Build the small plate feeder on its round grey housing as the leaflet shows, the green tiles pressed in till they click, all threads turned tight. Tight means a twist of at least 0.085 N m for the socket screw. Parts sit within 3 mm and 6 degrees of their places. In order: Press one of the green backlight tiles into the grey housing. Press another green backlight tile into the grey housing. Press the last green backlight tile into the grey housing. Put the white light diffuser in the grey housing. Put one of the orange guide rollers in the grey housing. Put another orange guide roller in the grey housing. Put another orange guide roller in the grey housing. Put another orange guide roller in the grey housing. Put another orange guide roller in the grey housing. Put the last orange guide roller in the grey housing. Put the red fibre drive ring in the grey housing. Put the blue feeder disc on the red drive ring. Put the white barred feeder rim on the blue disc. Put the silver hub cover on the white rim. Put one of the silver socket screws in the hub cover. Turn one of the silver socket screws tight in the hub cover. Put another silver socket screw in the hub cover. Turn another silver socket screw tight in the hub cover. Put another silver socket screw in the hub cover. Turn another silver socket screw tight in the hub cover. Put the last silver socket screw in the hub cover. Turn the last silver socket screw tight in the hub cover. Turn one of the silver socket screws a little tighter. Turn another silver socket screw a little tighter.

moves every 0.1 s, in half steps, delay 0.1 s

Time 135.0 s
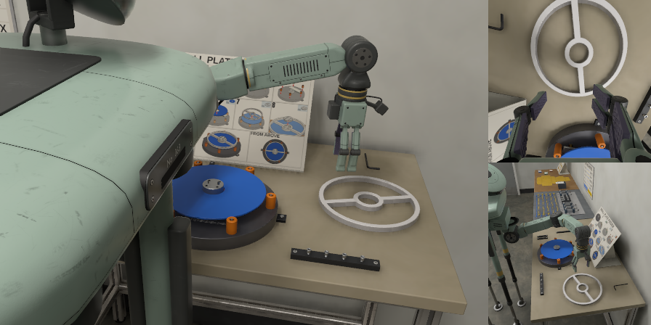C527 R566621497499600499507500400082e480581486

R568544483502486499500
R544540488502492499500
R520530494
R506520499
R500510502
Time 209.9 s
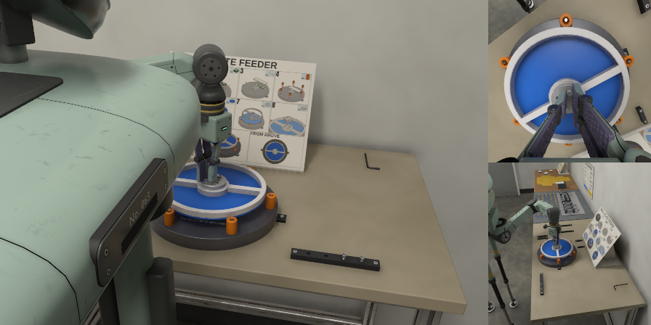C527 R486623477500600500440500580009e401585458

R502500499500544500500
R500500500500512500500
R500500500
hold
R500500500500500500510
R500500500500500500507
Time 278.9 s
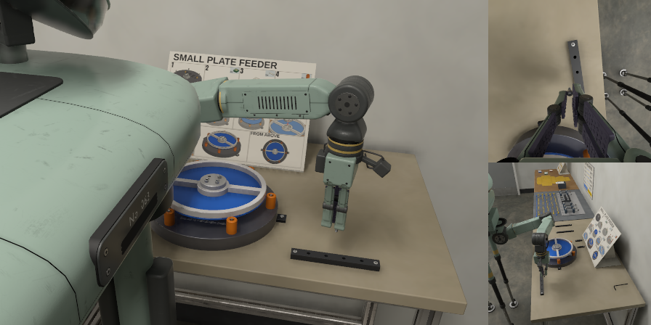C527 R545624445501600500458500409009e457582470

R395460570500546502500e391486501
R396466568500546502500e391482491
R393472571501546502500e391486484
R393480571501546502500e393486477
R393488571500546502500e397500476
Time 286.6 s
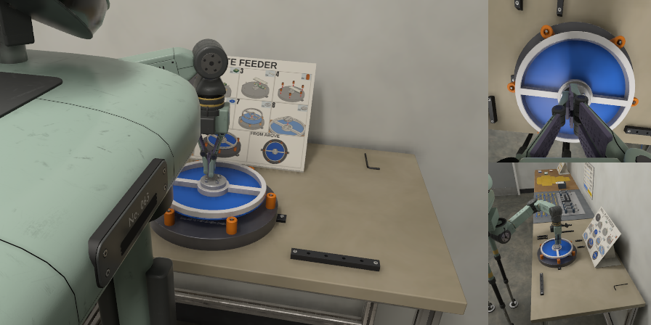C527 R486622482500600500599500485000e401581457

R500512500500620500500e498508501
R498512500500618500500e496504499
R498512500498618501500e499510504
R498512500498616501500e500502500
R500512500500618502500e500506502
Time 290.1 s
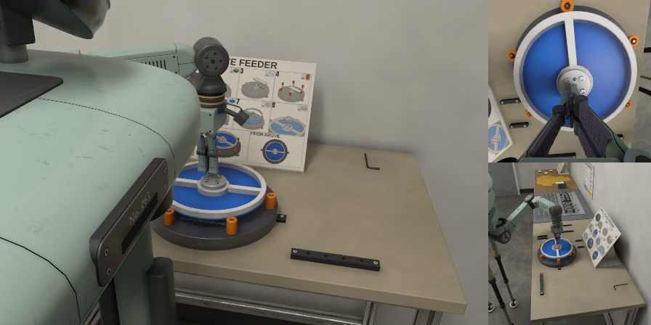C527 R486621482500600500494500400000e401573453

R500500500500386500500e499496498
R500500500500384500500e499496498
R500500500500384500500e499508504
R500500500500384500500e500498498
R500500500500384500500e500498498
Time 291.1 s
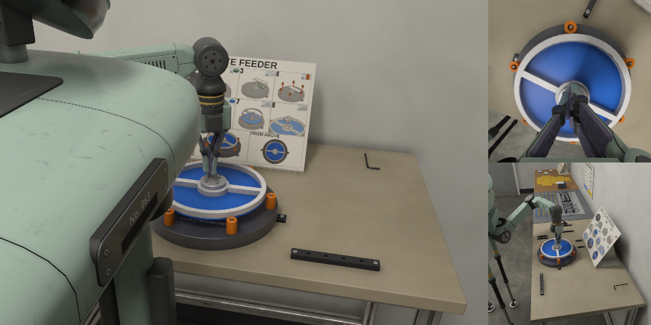C527 R486621482500600500591500542000e401573453

R500500500500382500500e501488494
R500500500500382500500e501486494
R500500500500392500500e501492496
R500502500500434500500
R500500500500476500500
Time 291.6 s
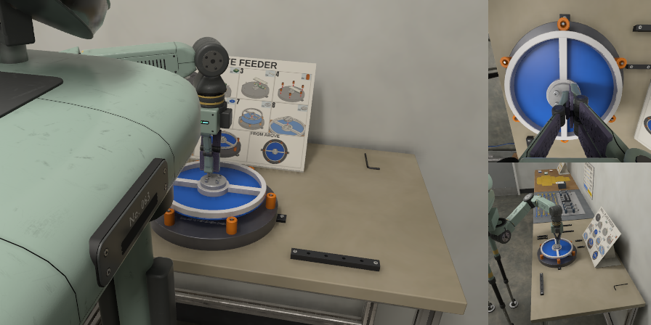C527 R486621482500600500508500600000e401571452

hold
hold
R500510500
R500518500500510500500
R500514500500550502500
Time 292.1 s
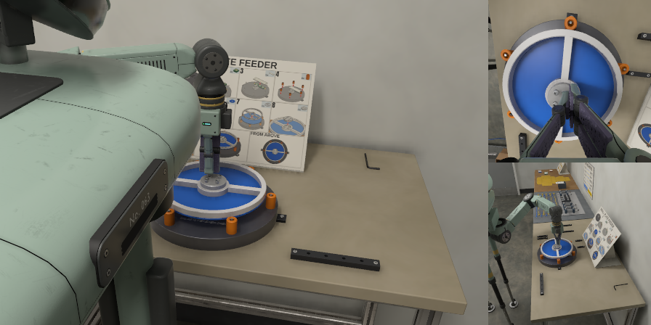C527 R486622482500600500508500600000e401571452

R500512500500594502500e500548525
R500512500498616500500e500558527
R500512500498620500500e501554523
R500512500500620500500e500528510
R500512500500620500500e499516506
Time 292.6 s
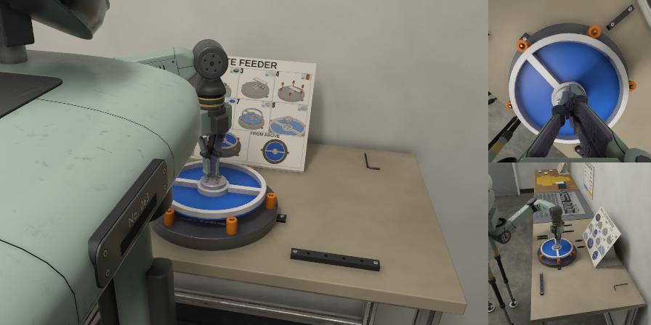C527 R486622482500600500583500556000e401580457

R500512500500620502500e500504502
R500512500500622502500e501510504
R500512500500620500500e498504500
R500512500498620500500e498510501
R500512500498620501500e500504502
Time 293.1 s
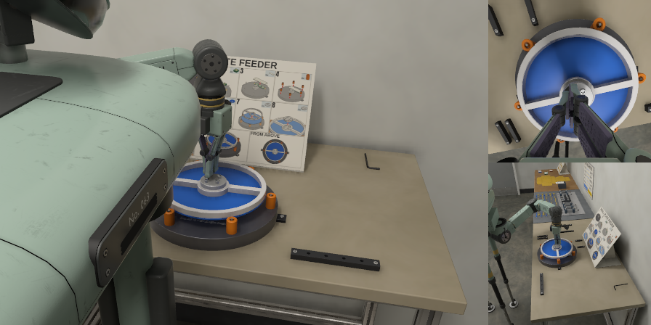C527 R486622482501600501580500440000e401582457

R500512500500620502500e500506502
R500512500500620500500e497498497
R500512500500622500500e500508502
R500512500500622502500e500500500
R500512500498622501500e501510504
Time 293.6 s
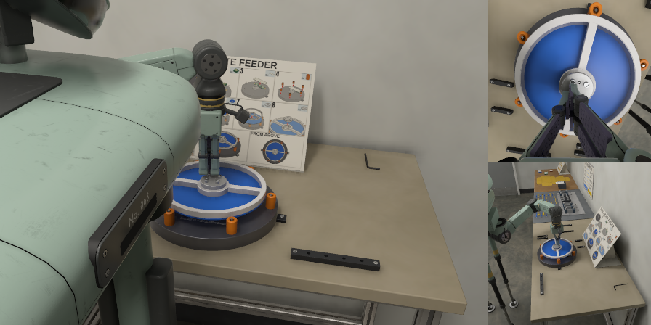C527 R486622482500600501482501402000e401581457

R500512500498622501500e500504502
R500512500500622500500e499512504
R500512500500620500500e498504500
R500512500500620502500e500502500
R500512500500620502500e500500500
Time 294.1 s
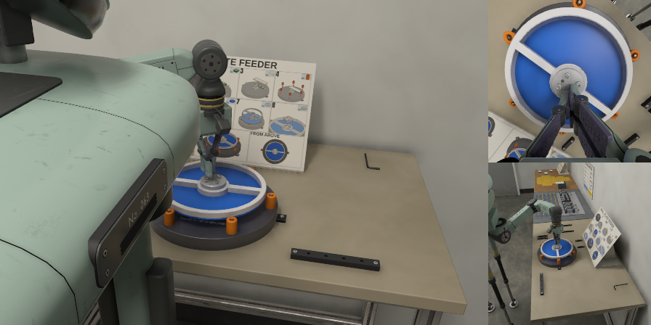C527 R486622481501600501407501464000e401582457

R500510500500612502500e499510504
R500502500498568501500
R500494500498518501500
R500492500500456500500
R500494500500406500500
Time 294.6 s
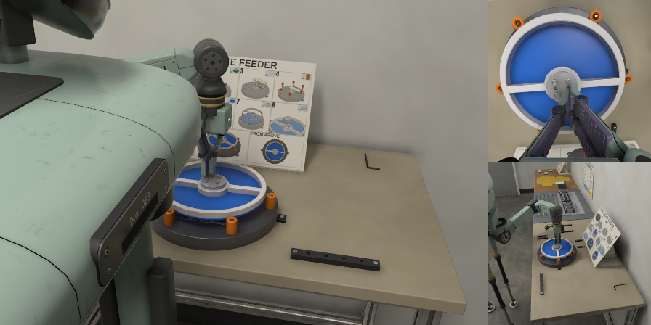C527 R486622482500600500402500521000e402582458

R500500500500386500500e495468485
R500500502500382500500
R500500500500380500500e496468483
R500500500500382500500e498486491
R500500500500382500500e500500500
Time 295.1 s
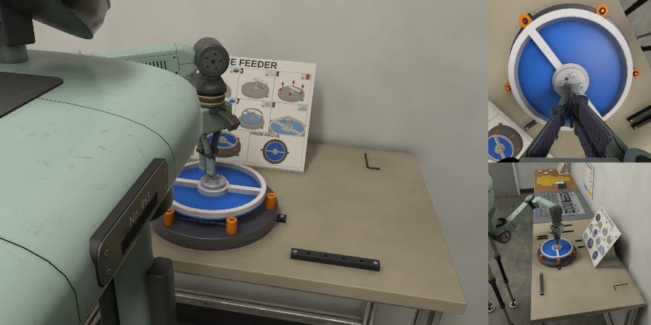C527 R486621481500600500444500417000e401573453

R500500500500382500500e499498498
R500500500502382500500e498502500
R500500500502382500500e499496498
R500500500500382500500e500498500
R500500500500382500500e498498500
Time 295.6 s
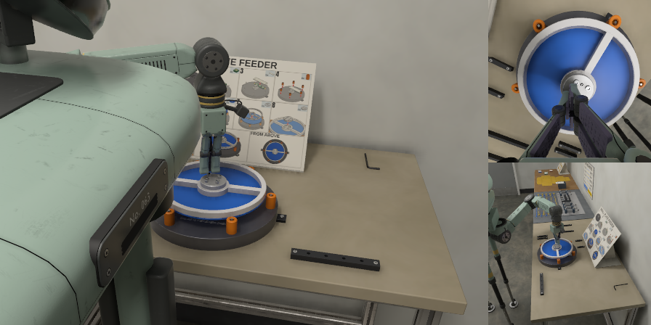C527 R486621482500600500550500414000e401572453

R500500500500380500500e500502500
R500500500500380500500e499510504
R500500500500382500500e500500500
R500500500500384500500e500500500
R500500500500380500500e500502502
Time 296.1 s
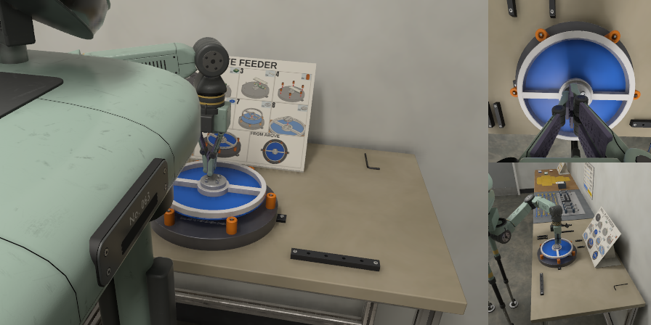C527 R486621482500600500600500508000e401573453

R500502500500382500500e500498500
R500502500500380500500e501492496
R500500500500380500500e500506502
R500500500500382500500e501494496
R500500500500392500500
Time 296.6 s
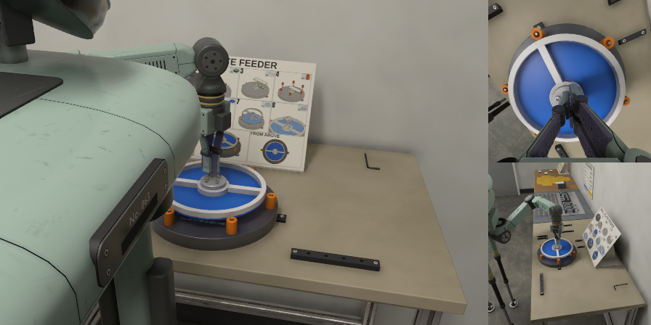C527 R486621482500600500536500593000e401572453

R500500500500432500500
R500498500500474500500
hold
hold
R500510500
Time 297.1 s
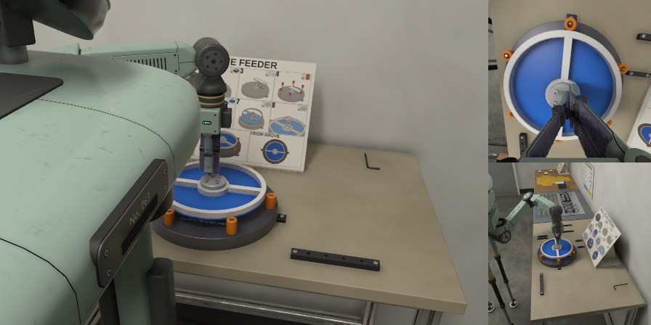C527 R486621482500600500506500600000e401568451

R500518500500508500500
R500516500500550500500e496534518
R500512500500596500500e496552526
R500512500500616500500e496554524
R500512500500620500500e501554523
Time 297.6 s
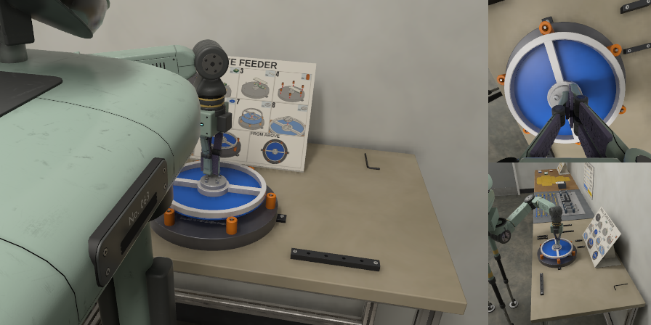C527 R486622482500600501560499580000e401576455

R500512500498620501500e503552523
R500512500498622501500e502524511
R500512500500618500500e499514504
R500512500500620500500e498504500
R498512500500620502500e500504502
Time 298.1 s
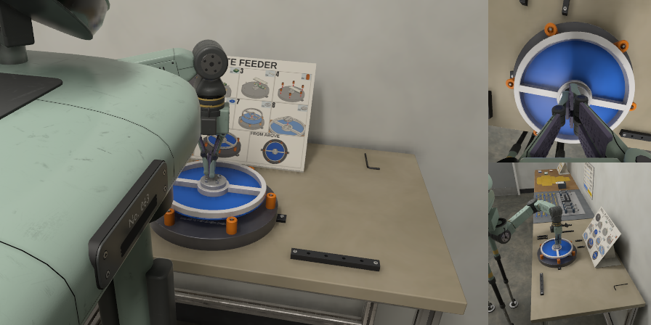C527 R486622482500600500598500480000e401582457

R498512500500620502500e498500500
R498512500500622502500e498508501
R498512500498620501500e498502500
R498512500498622501500e500506502
R498512500500620500500e498504500
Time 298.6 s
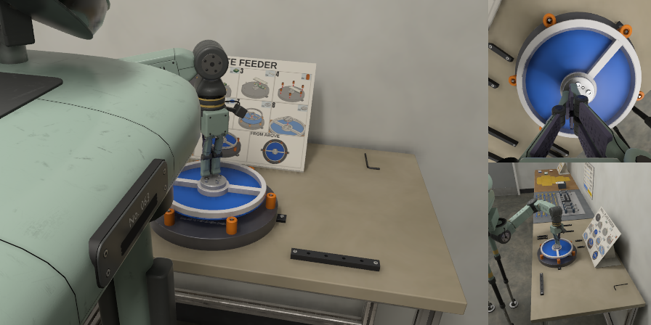C527 R486622482500600500536500407000e401581457

R498512500500620500500e500508502
R498512500500620502500e500504502
R498512501500620502500e500500500
R498512501500620502500e500502500
R500512502500620502500e498502500
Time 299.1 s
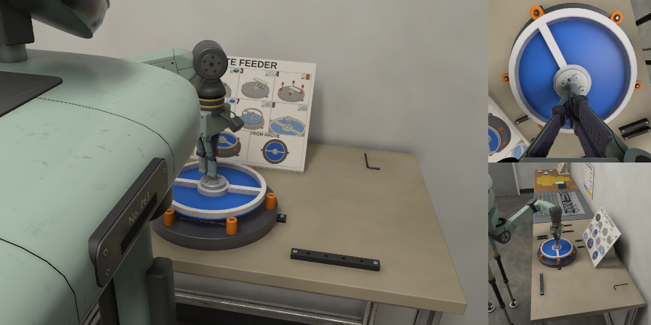C527 R486622481501600501431501427000e401582457

R500512502500620502500e500504502
R500512502500620502500e500506502
R500510502500612502500e500502500
R500502502500570500500e500496498
R500494502500518500500
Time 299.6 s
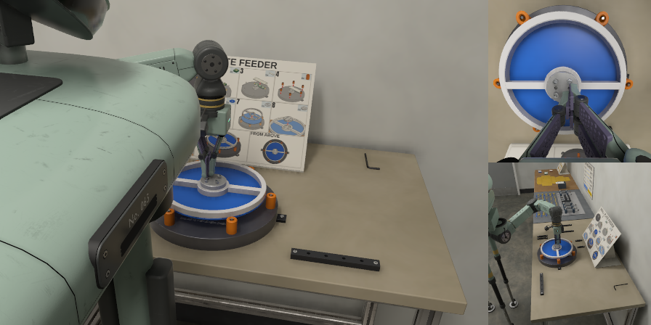C527 R486622482500600500403500525000e401581457

R500492500500456500500
R500496498500406500500e498474489
R500500500500386500500
R500500500500382500500
R500498500500380500500e498480489
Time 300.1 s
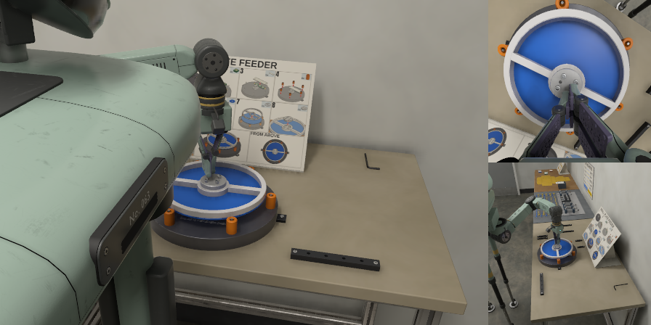C527 R486622482500600500414500450000e401573453

R500498500500380500500e497490493
R500502500500380498500e498502500
R500500500500380500500e499510504
R500500500500380500500e500504502
R500500500500382500500e500504502
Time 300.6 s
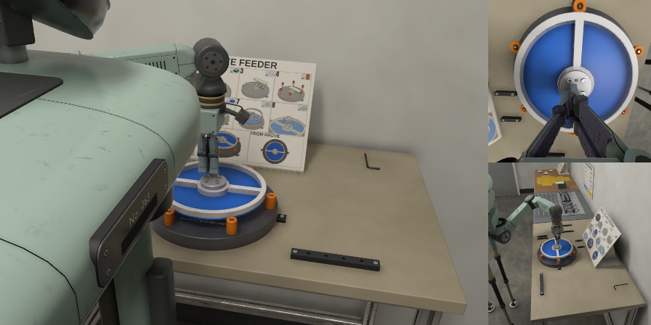C527 R486621482500600500508500400000e401573453

R500500500500382500500e499496498
R500502500500382500500e500500500
R500500500500384500500e500500500
R500500500500380500500e500496498
R500500500500380500500e500504502
